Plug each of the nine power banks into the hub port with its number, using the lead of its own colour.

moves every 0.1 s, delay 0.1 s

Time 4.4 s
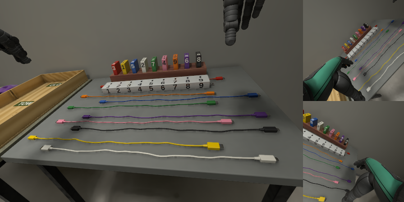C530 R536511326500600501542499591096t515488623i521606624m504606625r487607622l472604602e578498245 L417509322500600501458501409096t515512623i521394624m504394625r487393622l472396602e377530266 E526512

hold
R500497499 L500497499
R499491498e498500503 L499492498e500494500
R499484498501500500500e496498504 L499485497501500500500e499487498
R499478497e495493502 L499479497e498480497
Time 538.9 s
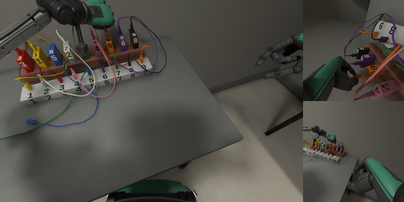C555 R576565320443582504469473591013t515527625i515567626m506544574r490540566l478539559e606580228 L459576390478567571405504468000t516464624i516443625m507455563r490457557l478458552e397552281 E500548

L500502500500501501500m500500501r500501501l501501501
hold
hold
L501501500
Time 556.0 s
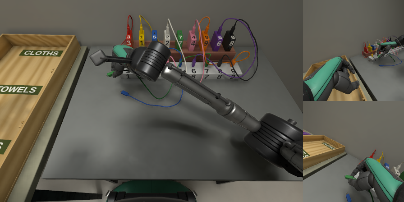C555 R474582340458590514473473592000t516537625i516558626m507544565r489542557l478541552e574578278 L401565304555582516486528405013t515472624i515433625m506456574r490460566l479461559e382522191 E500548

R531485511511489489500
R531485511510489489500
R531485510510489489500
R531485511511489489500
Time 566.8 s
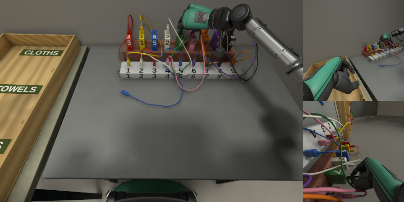C555 R534579394485563576404472505000t510543622i516559627m507545563r490543556l478541551e594561281 L401565304555582516486528405013t515472624i515433625m506456574r490460566l479461559e382522192 E500548

R503510503499501500500
hold
hold
R502507503499500497500t509523489i505467484
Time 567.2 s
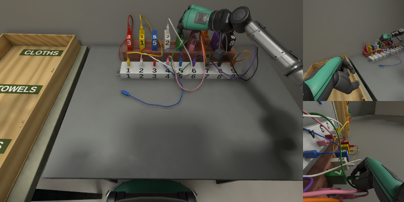C555 R534579394485563576405470505000t508544622i516560627m507545563r490543556l478541551e594562281 L401565304555582516486528405013t515472624i515433625m506456574r490460566l479461559e382522192 E500548

R501505503498500493500t509519492i505471487
R500502503498499489500t509517493i504473488
R499500502499498487500t508516494i504475489
R499498501499498485500t508515495i504476491
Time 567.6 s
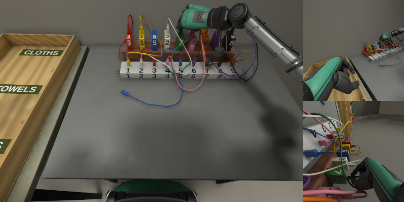C555 R533578394490565575402480504000t509542622i516559626m507545563r490543556l478541551e594558283 L401565304555582516486528405013t515472624i515433625m506456574r490460566l479461559e382522191 E500548

R499497501499498484500i504477491e498482509
R499497501500499489500t507515495i504479492
Rt505516494
Ri501480492
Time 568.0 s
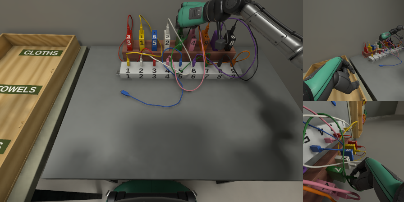C555 R533577394500567575400497502000t513540624i518558627m507545563r490543556l478541551e593553285 L401565304555582516486528405013t515472624i515433625m506456574r490460566l479461559e382522191 E500548

Rt504515494
hold
hold
hold
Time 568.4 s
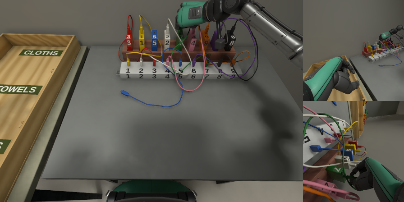C555 R533577394500567575400497502000t513540624i519558627m507545563r490543556l478541551e593553285 L401565304555582516486528405013t515472624i515433625m506456574r490460566l479461559e382522191 E500548

R499500500
R498501499
R498501499
R499502499t503511497i499486495
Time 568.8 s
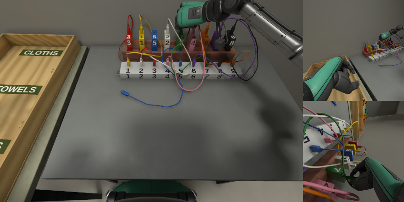C555 R532577394500567575400497503000t513540624i519558626m507545563r490543556l478541551e593553285 L401565304555582516486528405013t515472624i515433625m506456574r490460566l479461559e382522191 E500548

R500502500t503506498i499490496
R500503500
Rt504509497i502488496
Rt504511497i502487496
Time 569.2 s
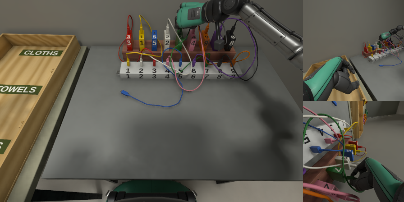C555 R532578394500567575400497503000t511538624i516558626m507545563r490543556l478541551e593553285 L401565304555582516486528405013t515472624i515433625m506456574r490460566l479461559e382522191 E500548

R501502501t504513496i502485495
Rt505514495i503484494
Rt505515495i503483494
Rt505512496i502486495
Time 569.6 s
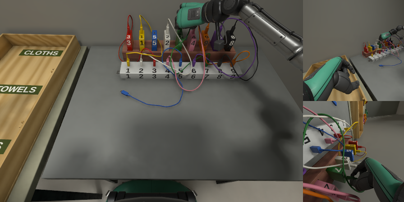C555 R532578394500566575400497503000t511539624i517557626m507545563r490543556l478541551e593553285 L401565304555582516486528405013t515472624i515433625m506456574r490460566l479461559e382522191 E500548

Rt505510498i501487496
Rt504509498i501489496
Rt504508498i501490497
Rm500500501r500500501
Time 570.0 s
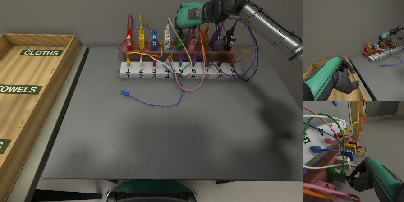C555 R532578394500567575400497503000t511538624i516557626m507545563r490543556l478541551e593553285 L401565304555582516486528405013t515472624i515433625m506456574r490460566l479461559e382522191 E500548

Rt504507498r500499501l501500501
Ri501491497m500500502
Rr500499501
Rt505509498i502490497m500500502r500500501l500500501
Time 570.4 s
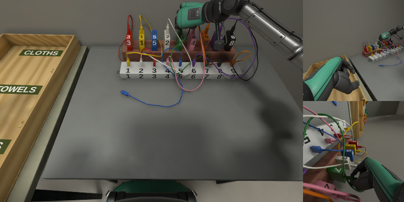C555 R532578394500567575400497503000t511538624i516558626m507545564r490542557l479541552e593553285 L401565304555582516486528405013t515472624i515433625m506456574r490460566l479461559e382522191 E500548

R500500501t505513496i503486495
R500498501499500501500t505514495i503484494m500500499r500500499l500500499
R502497502496502506500m500500498r500501498
R503497502493505510500t504512496i501486495
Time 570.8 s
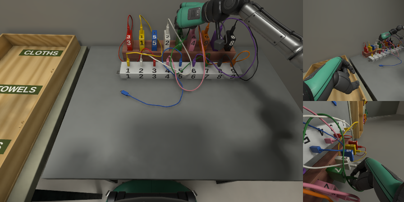C555 R532577394499567574400496503000t512539624i517557626m507545565r490542557l478541552e593553285 L401565304555582516486528405013t515472624i515433625m506456574r490460566l479461559e382522191 E500548

R502498501495504508500t504508498i501490497
Rt504507498i501491497r500500501l500500501
R500500500m500500501r500499501
Rr500499502
